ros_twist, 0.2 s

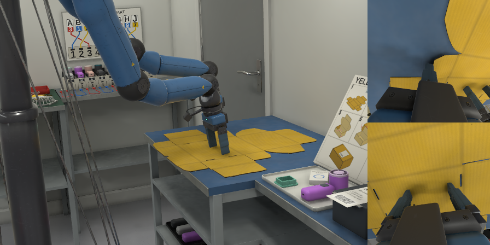R 531 -33 17, 14 0 -99, 0 -100 0, 93. L 620 193 25, 0 -19 -98, 1 -98 19, 0. Base. Camera -188 -1658 534, 33 91 -23, 93 -36 -6

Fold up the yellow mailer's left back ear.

right_twist: {linear: {x: 0.000, y: 0.000, z: 0.000}, angular: {x: 0.00, y: 0.00, z: 0.00}}
right_gripper: {position: 0.094}
left_twist: {linear: {x: -0.002, y: -0.018, z: 0.044}, angular: {x: -0.43, y: 0.02, z: -0.04}}
left_gripper: {position: 0.001}
cmd_vel: {linear: {x: 0.000, y: 0.000}, angular: {z: 0.00}}
